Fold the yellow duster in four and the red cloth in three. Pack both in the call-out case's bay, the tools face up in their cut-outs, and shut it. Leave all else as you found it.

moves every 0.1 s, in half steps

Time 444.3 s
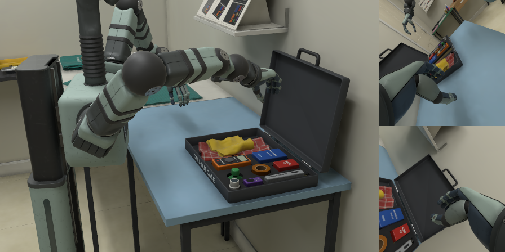C521 R554596564532589533561454564027t513520605i518559605m503560605r490560602e475557478 L486635662509599486446517583052t512493605i518428605m503428605r490428602e447542659

R512460582509520489500e522470564
R514462583509522489500
R518464579512524488500
R520468575511524486500
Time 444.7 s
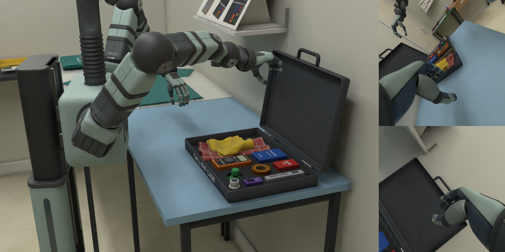C521 R558588583545583533567444549028t513519605i518560605m503560605r490560602e479550494 L486635662509599486446517583052t512493605i518428605m503428605r490428602e447542659

R523472574509524485500
R526476569508524486500
R536474561508524486500
R549468555506524485500
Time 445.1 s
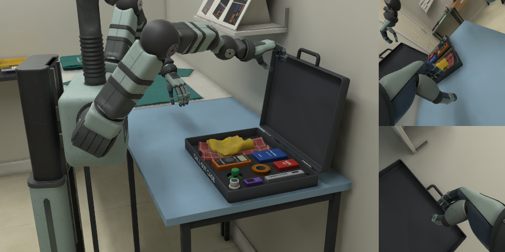C521 R566582598559576528568434533028t513519605i518560605m503560605r490560602e482547516 L486635662509599486446517583052t512493605i518428605m503428605r490428602e447542659

R559462545504520489500
R565460536502516492500
R563460526502512492500
R556464519503508495500 L498498496
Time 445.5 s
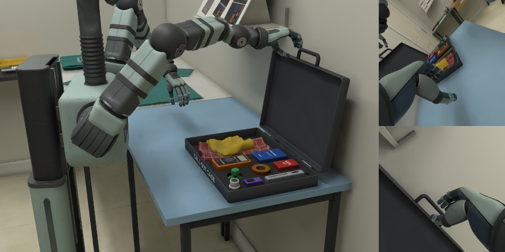C521 R580574606566571523567430524028t513519605i518560605m503560605r490560602e486552534 L487635662509599486446517583052t512493605i518428605m503428605r490428602e447542658

R542472511502504497500
R526480506
R513486501
hold
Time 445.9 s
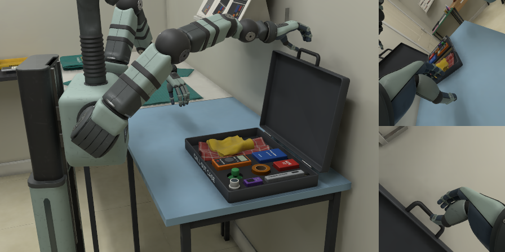C521 R586570608567571523567429523028t513519605i518560605m503560605r490560602e488557540 L486635662509599486446517583052t512493605i518428605m503428605r490428602e447542658

R497498498
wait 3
R496498495
R497498493500502500500
R497498493
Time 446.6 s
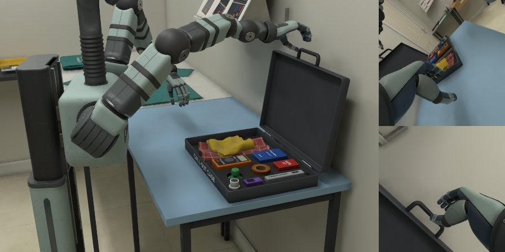C521 R586570608567571522567429522028t513519605i518560605m503560605r490560602e488556540 L486635662509599486446517583052t512493605i518428605m503428605r490428602e447542658

hold
hold
R504504498
R507508500
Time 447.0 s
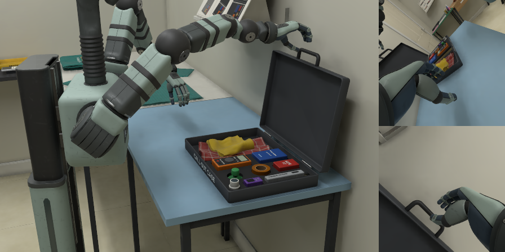C521 R587571608567571522567429522028t513519605i518560605m503560605r490560602e488557541 L486635662509599486446517583052t512493605i518428605m503428605r490428602e447542658

R512514503
R517518503
R519520504
R520518502
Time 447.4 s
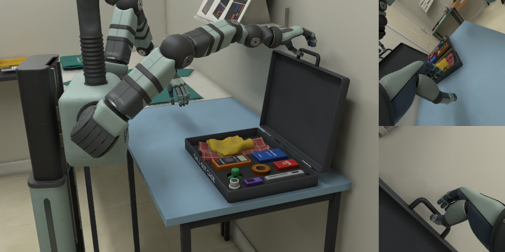C521 R591575609567571522567429522028t513519605i518560605m503560605r490560602e491561543 L486635662509599486446517583052t512493605i518428605m503428605r490428602e447542658

R517516503
R512514503
R509510501
R504506500
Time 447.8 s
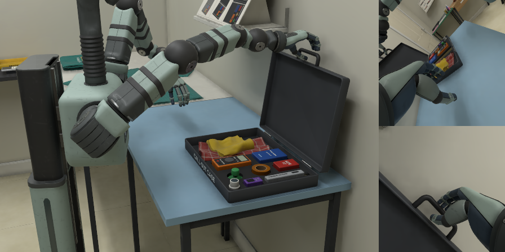C521 R594578611567571522567429522028t513519605i518560605m503560605r490560602e493565546 L486635662509599486446517583052t512493605i518428605m503428605r490428602e447542658

R501502498
hold
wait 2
Rt500505500i500497500m500496500r500496500
Rt500506500i500496500m500495500r500495500
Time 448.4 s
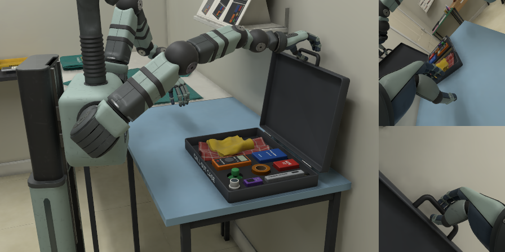C521 R594578611567571522567429522026t513520605i518559605m503559605r490559602e493566546 L486635662509599486446517583052t512493605i518428605m503428605r490428602e447542658

Rt500506500i500496500m500495500r500495500
Rt500505500i500495500m500495500r500495500
Rt500505500i500496500m500495500r500495500
Rt500505500i500495500m500495500r500495500
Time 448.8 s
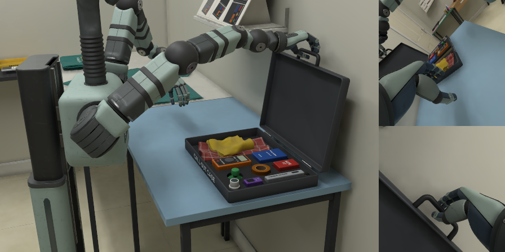C521 R594578611567571522567429522013t513527605i518553605m503552605r490552602e493566546 L486635662509599486446517583052t512493605i518428605m503428605r490428602e447542658

Rt500505500i500495500m500495500r500495500
Ri500495500m500496500r500496500
Rt500503499i500499500m500499500r500496500
Rt501511496i500496498m500498498r500497500
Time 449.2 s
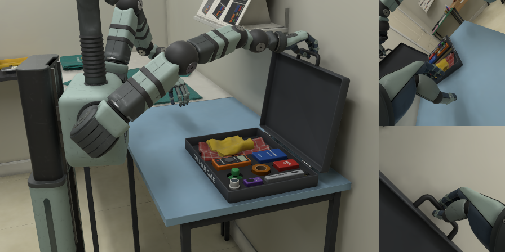C521 R594579611567571522567429522005t513530605i518548605m503547605r490547602e493566546 L486635662509599486446517583052t512493605i518428605m503428605r490428602e447542658

Rt500502500i500498500m500499500r500500499
Rr500501500
hold
Rt500503499
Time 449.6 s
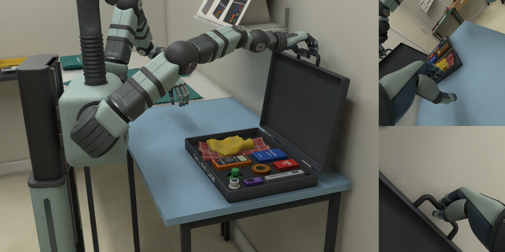C521 R594579611567571522567429522004t513530605i518547605m503547605r489547602e493566546 L486635662509599486446517583052t512493605i518428605m503428605r490428602e447542658

hold
Rt500504499
Rt500504499
R491498495499500502500
R484496492500500504500t500505499
R472496488499500506500
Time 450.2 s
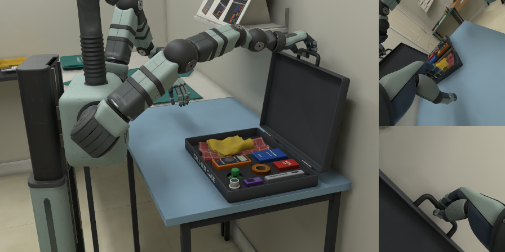C521 R593579610566572522569431522002t513533605i518547606m503547605r489548603e492564545 L487635662509599486446517583052t512493605i518428605m503428605r490428602e447542658

R460496485497500510500
R452496483496500511500t500502499r500498499
R449498481497500510500e487472471
R450498482497500510500i500497499
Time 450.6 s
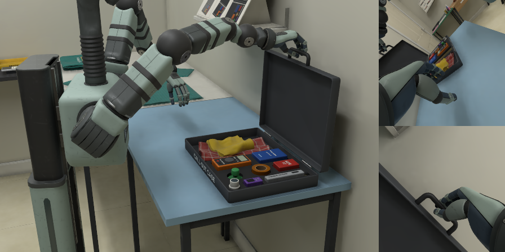C521 R583578607560577520573436524000t513535604i518548606m503547606r489549603e489557539 L486635662509599486446517583052t512493605i518428605m503428605r490428602e447542658

R454498484497500510500t500498500r501497499
R454500484497500510500r501497498
R452500483497500510500t500498501i499497499
R452500483498500508500i499496499r500497499
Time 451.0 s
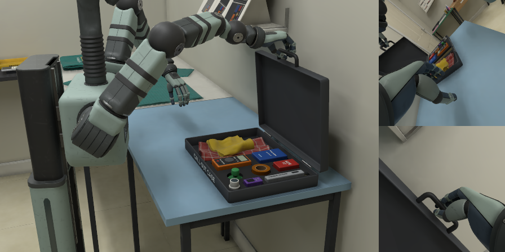C521 R573579604555582518578442526002t513533604i518547605m503547606r490547602e484551534 L486635662509599486446517583052t512493605i518428605m503428605r490428602e447542658

R452502483499500509500
R455504482498500511500
R455506482497500510500
R455508482498500508500i500498499
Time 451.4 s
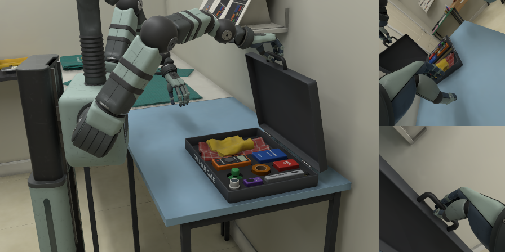C521 R563580600549586516581448527001t513532605i517546605m503547606r490546602e480547529 L486635662509599486446517583052t512493605i518428605m503428605r490428602e447542658

R456508483498500508500
R456510483497500510500
R455510485497500510500i501498500
R455512485498500508500i501499500r500500499
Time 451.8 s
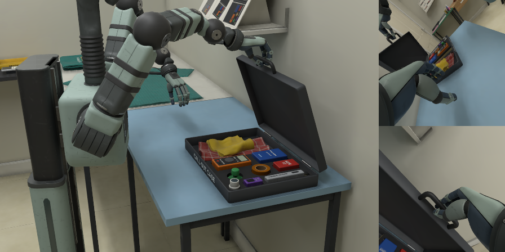C521 R554583597543589514585455528001t513532605i518546605m503547606r490546602e477544525 L486635662509599486446517583052t512493605i518428605m503428605r490428602e447542658

R455514485498500508500r500501500
R458516484497500510500
R458516484497500510500
R458518484498500508500
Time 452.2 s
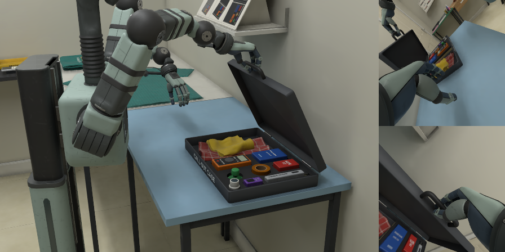C521 R545587594537592512587461529002t513532605i518546605m503547606r490547602e473542521 L486635662509599486446517583052t512493605i518428605m503428605r490428602e447542658

R458518484498500508500i499498500e498498485
R460520485497500510500
R462522486497500510500i499498499
R462522486497500510500
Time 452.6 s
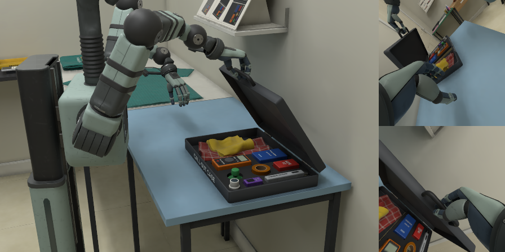C521 R537592591531595510590468530001t513532605i517546605m503547606r490547602e472541518 L486635662509599486446517583052t512493605i518428605m503428605r490428602e447542658

R460524485497500510500
R463526485498500508500
R464526486498500508500
R465526488497500510500i500499500
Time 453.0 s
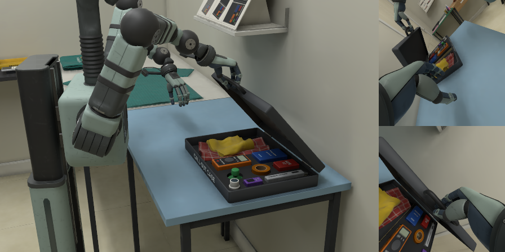C521 R529598588524597508592475530001t513532605i517546605m503547606r490547602e471540515 L486635662509599486446517583052t512493605i518428605m503428605r490428602e447542658

R465528488498500508500
R466530487498500508500i500499500
R466530487499500506500
R468532488499502506500
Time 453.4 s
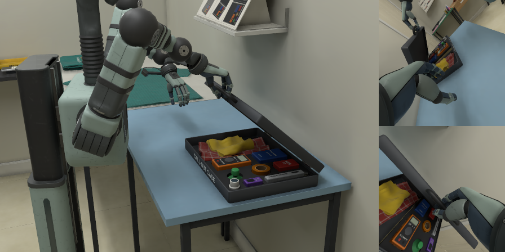C521 R521605586519598506593480530002t513532605i517546605m503547606r490547602e470540514 L486635662509599486446517583052t512493605i518428605m503428605r490428602e447542658

R469532489499504506500
R469534489499504506500
R471536490
R474536489499502502500
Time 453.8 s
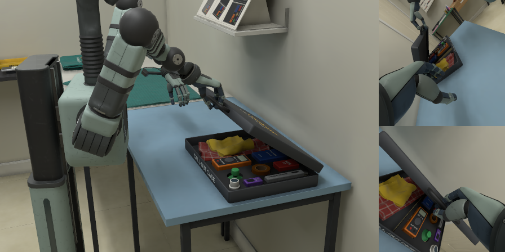C521 R515613584515599505595484528001t513532605i517546605m503547606r490547602e470540515 L486635662509599486446517583052t512493605i518428605m503428605r490428602e447542658

R474536489499504502500
R473538491e511506513
R475538492501502503500e512506514
R477540491500502504500i501500499e509504517
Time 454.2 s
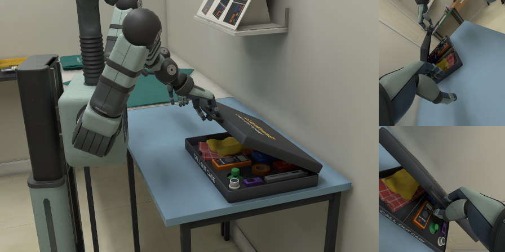C521 R510622582513599504595486526001t513532605i517546605m503547606r490547602e472541518 L486635662509599486446517583052t512493605i518428605m503428605r490428602e447542658

R478540489499504502500e508504521
R479540492499504502500
R481540493
R482542491499502502500
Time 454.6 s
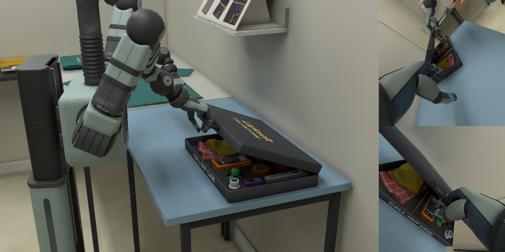C521 R506631581512599503596488524002t513532605i518546604m503547606r490547602e473542523 L486635662509599486446517583052t512493605i518428605m503428605r490428602e447542658

R484542492499502502500i499500501
R485542494501504503500
R487542495501504503500
R487544495i500499500
